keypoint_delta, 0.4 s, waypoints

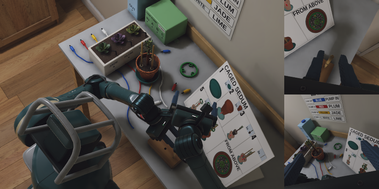R 192 1127 623, 20 40 89, 96 11 -27, 110. L 157 1414 612, 59 73 -34, -54 4 -84, 30. Base. Camera 1623, 2 87 50, 100 -2 0

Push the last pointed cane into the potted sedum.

R500500500 L503506498
